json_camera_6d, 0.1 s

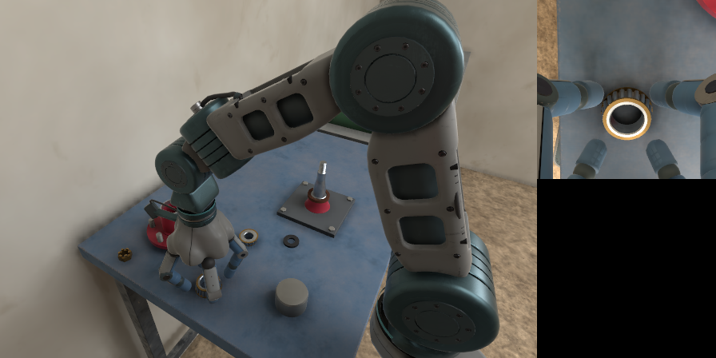R -115 185 598, -2 80 59, 93 -20 31, 61, tips 0 -40 157, 40 0 157, 0 40 157, -40 0 158. Base. Camera 534, 2 -81 -59
{"arm": {"position": [-0.115, 0.185, 0.598], "rotation": [-0.369, -0.559, 0.743, 0.929, -0.203, 0.309], "gripper": 0.061, "thumb": [0.000, -0.040, 0.157], "index": [0.040, 0.000, 0.157], "middle": [0.000, 0.040, 0.157], "ring": [-0.040, 0.000, 0.158]}, "base": [0.000, 0.000, 0.000]}

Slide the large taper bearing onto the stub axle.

{"arm": {"position": [-0.116, 0.193, 0.604], "rotation": [-0.369, -0.557, 0.744, 0.929, -0.204, 0.308], "gripper": 0.061, "thumb": [0.000, -0.040, 0.157], "index": [0.040, 0.000, 0.157], "middle": [0.000, 0.041, 0.157], "ring": [-0.040, 0.000, 0.158]}, "base": [0.000, 0.000, 0.000]}
